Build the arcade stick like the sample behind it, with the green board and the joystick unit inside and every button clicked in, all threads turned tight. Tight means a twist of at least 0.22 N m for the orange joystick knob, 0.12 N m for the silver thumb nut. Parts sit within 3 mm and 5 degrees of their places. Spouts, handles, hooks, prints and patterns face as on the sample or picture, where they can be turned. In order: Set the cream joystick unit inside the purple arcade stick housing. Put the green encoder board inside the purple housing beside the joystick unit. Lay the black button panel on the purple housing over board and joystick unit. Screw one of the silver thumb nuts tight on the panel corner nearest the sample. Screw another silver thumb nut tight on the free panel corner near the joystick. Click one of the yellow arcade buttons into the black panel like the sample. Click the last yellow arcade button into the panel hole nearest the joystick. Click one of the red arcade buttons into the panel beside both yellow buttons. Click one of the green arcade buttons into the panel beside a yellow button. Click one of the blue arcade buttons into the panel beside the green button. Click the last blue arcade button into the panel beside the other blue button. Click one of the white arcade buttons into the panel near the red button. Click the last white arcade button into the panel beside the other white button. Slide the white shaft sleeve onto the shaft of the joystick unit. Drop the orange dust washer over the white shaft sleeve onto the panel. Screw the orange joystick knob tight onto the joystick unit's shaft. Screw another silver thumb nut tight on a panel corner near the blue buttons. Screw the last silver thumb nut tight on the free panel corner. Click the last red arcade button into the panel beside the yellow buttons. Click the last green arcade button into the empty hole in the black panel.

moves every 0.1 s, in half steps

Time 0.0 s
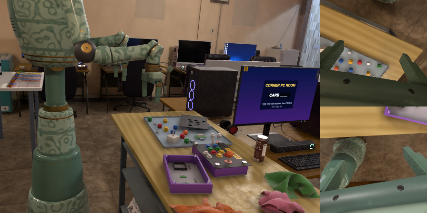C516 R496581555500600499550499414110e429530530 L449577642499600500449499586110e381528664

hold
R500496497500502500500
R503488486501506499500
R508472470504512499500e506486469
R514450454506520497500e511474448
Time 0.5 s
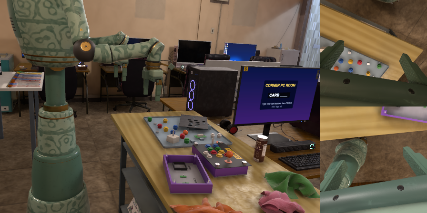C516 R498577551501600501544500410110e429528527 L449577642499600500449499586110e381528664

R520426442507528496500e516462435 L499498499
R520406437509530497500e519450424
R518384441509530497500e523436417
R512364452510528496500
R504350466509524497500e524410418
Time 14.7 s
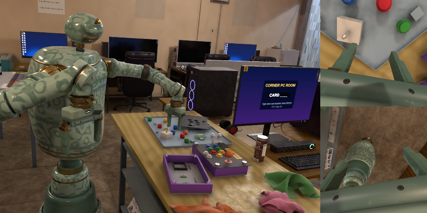C516 R448593443500600500444500417110e384567426 L531637618500600500572500430065e485568671

hold
L497482503
L493466510
L478464532
L464474552
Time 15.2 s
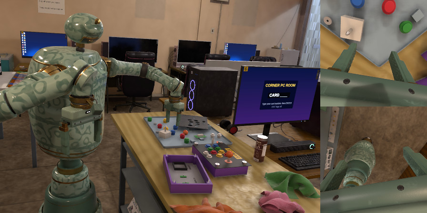C516 R449593443500600500445500417110e384567426 L528631622500600500572500430065e482565674

L462500556
L469526546
L482534525
L494528508
L499516501
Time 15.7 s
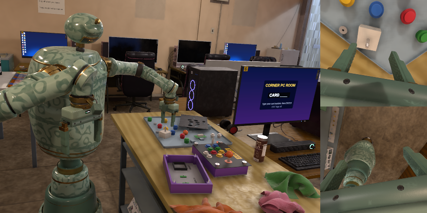C516 R448593443500600500444500417110e384567426 L523637630500600500572500430065e474566681

hold
hold
hold
L494520508
L487540515
L488548514
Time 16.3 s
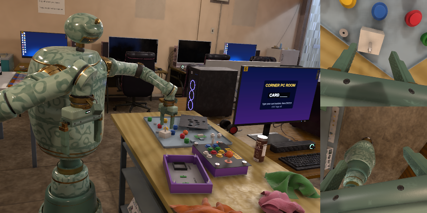C516 R448593443500600500445500417110e384567426 L521642632500600500572500430065e473568682

L493548510
L497542506
L499532501e506506494
L499518499
L500504500
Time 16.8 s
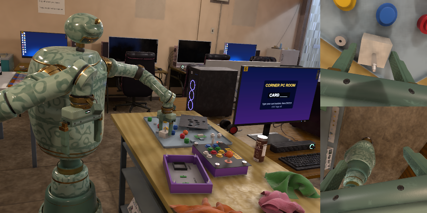C516 R448593443500600500444500417110e384567426 L520652633500600500572500430065e473571681

hold
L499500501500500500460
L500500500500500500460
L500498500500500500460
L500498500500500500490
L500498500500500500490
